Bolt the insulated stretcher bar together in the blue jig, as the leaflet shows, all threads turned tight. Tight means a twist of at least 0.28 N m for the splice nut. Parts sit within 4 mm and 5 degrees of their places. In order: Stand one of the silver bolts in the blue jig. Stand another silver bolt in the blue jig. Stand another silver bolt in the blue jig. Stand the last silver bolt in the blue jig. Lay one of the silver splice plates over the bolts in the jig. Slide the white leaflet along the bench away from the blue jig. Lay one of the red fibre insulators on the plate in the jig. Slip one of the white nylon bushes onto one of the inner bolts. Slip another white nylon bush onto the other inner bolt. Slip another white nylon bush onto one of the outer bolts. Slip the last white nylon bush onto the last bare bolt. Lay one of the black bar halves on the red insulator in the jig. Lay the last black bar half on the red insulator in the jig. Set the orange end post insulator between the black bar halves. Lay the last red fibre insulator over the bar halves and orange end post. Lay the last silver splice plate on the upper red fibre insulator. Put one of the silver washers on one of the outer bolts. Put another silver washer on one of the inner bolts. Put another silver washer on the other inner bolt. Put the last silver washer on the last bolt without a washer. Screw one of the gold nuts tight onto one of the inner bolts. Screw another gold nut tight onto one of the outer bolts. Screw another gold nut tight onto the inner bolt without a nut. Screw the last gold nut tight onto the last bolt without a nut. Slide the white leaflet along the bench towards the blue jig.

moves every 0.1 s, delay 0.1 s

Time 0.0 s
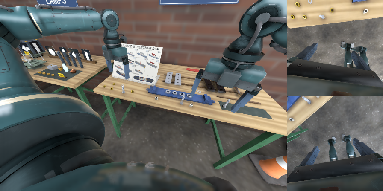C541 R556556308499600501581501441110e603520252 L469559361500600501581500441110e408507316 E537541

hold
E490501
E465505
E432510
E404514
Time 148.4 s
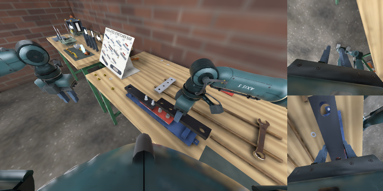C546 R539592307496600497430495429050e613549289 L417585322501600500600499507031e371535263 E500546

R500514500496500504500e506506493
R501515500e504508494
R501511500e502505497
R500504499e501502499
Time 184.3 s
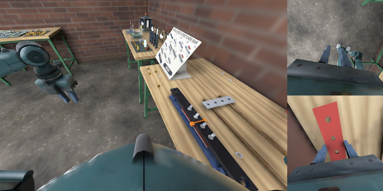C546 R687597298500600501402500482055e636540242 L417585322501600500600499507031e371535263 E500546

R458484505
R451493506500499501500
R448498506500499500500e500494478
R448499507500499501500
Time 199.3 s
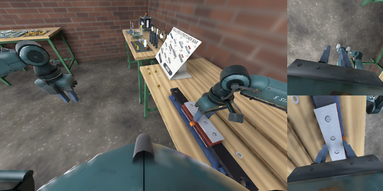C546 R565596307499600501403499474050e628549267 L417585322501600500600499507031e371535263 E500546

hold
R499499500
R499504500
R500509500
R500508500
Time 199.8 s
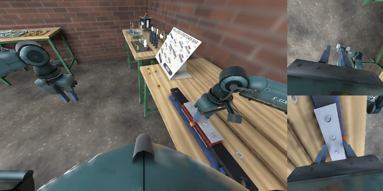C546 R564598307499600501404499474050e628549267 L417585322501600500600499507031e372535263 E500546

R500505499
R500501500
R500501500500500500513
hold
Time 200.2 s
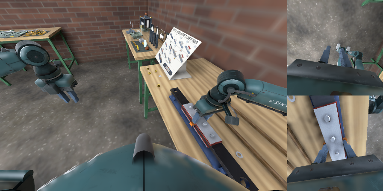C546 R565600307499600500403499474054e628550266 L417585322501600501600499507031e372535264 E500546

hold
R500501499
hold
hold
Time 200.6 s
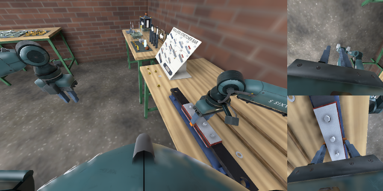C546 R565600307499600501404499474063e628550266 L417585322501600500600499507031e372535263 E500546

hold
R500487500500500500480
R501473500
R506464498500499500500
R514464494500497500500
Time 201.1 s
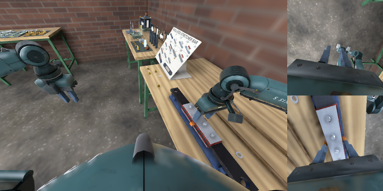C546 R566590307499600501404499473043e629547266 L417585322501600500600499507031e372535263 E500546

R529477488500493500500
R543491482500491500500
R550498479500490500500
R551500479500489500500
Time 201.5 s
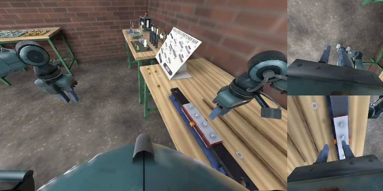C546 R582584300499600501408500462043e635540246 L417585322501600500600499507031e371535264 E500546

R550501480500489500500
R550501480500489499500e497484447
R551501480500489499500e494488449
R550501480500489500500
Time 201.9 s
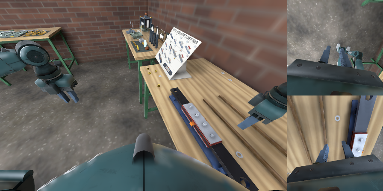C546 R604585292499600501415500447043e634533222 L417585322501600500600499507031e372535263 E500546

R550501479500489500500
R551501479500488500500
R551501479500488499500
R550501480500489499500e491497479
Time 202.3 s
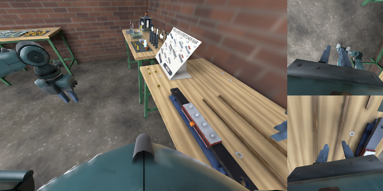C546 R624585284499600502424500435043e630528206 L417585322501600500600499507031e372535263 E500546

R549501480499489499500e493499484
R551501480500489500500e495501489
R551501479500489500500
R551501479500489499500
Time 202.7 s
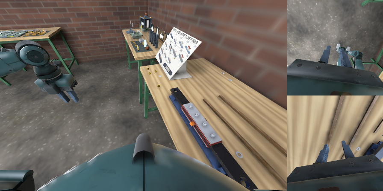C546 R646585275499600502435501424043e627528201 L417585322501600501600499507031e372535263 E500546

R550501480500488499500
R549501480500488499500e502504503
R550501480500489499500e505506508
R551501480500489500500
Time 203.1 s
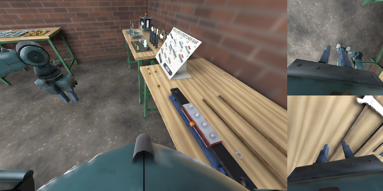C546 R671586265500600502450502413043e628529202 L417585322501600500600499507031e372535263 E500546

R550501480499489500500
R550501480499489499500
R551500481500489499500
R548500482500489499500
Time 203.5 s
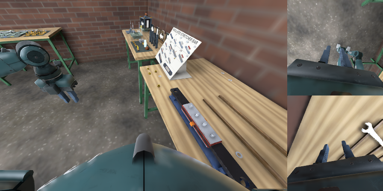C546 R690586257499600501463501407043e632531212 L417585322501600500600499507031e372535263 E500546

R539501486500491499500
R527501490500494499500
R514501496499496499500
hold
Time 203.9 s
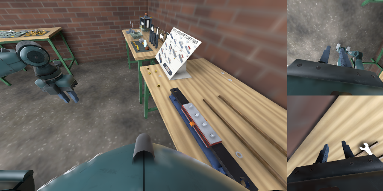C546 R705587251500600502474502404043e635534224 L417585322501600500600499507031e371535263 E500546

R501500501500500500500
hold
hold
hold
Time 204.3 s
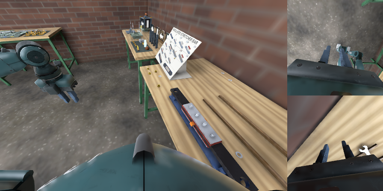C546 R706587251500600502474501403043e635534225 L417585322501600500600499507031e372535263 E500546

hold
B504501501
B514503505
B527506510
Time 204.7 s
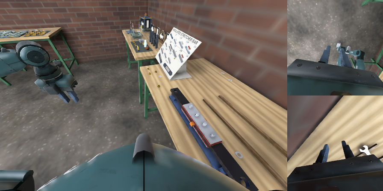C546 R706587252500600502474502403043e635534227 L417585323501600501600499507031e371535265 E500546

R499500503 B540509515
B550512519
B557514522
B558514522
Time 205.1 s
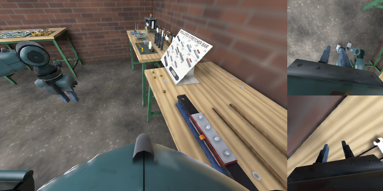C546 R706587252500600502475501403043e635534225 L417585322501600500600499507031e372535263 E500546

B557514522
B551512519
B543510516
B530507512
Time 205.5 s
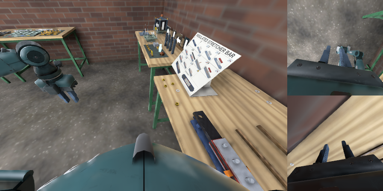C546 R706587251500600501474501403043e635534224 L417585322501600500600499507031e372535263 E500546

B516504507
B507501503
B511499504
B525498509
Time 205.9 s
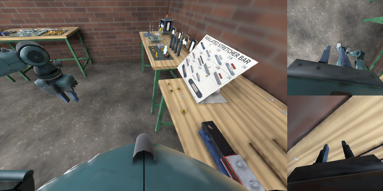C546 R706587252500600501474501403043e635534226 L417585323501600501600499507031e372535264 E500546

B540498514
B551498518
B558498520
B561497521
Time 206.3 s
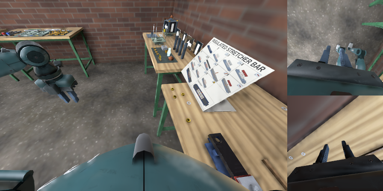C546 R706587252500600502474502403043e635534225 L417585323501600501600499507031e372535264 E500546

B559497521
B555498520
B545498516
B534498512
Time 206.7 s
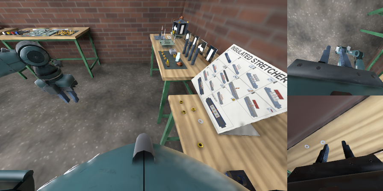C546 R706587252500600501475501403043e635534227 L417585322501600500600499507031e371535265 E500546

B520499508
hold
hold
hold
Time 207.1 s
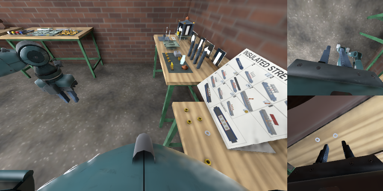C546 R706587251500600501474501403043e635534224 L417585322501600500600499507031e372535263 E500546

hold
hold
hold
hold
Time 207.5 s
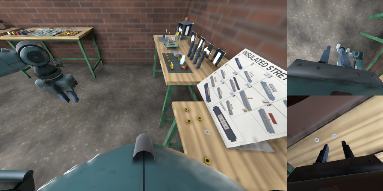C546 R706587251500600501474501403043e635534225 L417585322501600500600499507031e372535263 E500546

R500511501
R499523502
R499533502
R499538502
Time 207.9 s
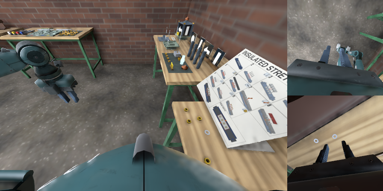C546 R705596252500600501474501403043e635535225 L417585322501600500600499507031e372535263 E500546

R499533503
R500522502
R500510500
hold
